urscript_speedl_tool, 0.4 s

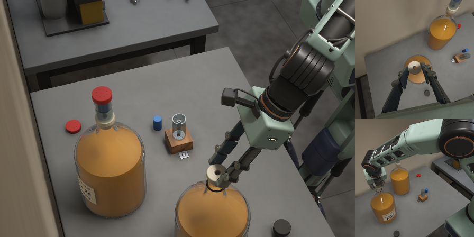R 98 947 650, -44 90 -9, -20 0 98, 40. Base. Camera 1286, 1 77 63, 100 -1 0

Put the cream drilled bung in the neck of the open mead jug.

speedl(in_tool([-0.016, -0.004, 0.029, 0.00, 0.00, 0.00]), a=5)
rq_move(197)
set_base([0.000, 0.000, 0.000])
